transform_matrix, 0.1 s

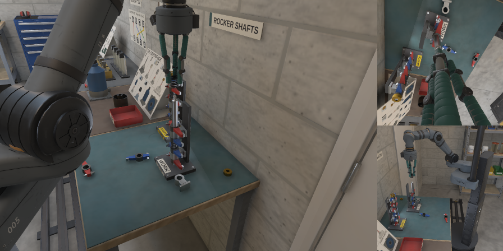R 370 453 358, 0 1 -100, -2 -100 -1, 25. Base. Camera 428 -250 608, -1 86 -51, 100 3 3
matrix: 1.000 -0.019 0.003 0.370 -0.019 -1.000 0.007 0.453 0.003 -0.007 -1.000 0.358; gripper: 0.025
base: 0.000 0.000 0.000

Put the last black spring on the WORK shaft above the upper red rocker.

matrix: 1.000 -0.020 0.003 0.371 -0.020 -1.000 0.006 0.454 0.003 -0.007 -1.000 0.346; gripper: 0.020
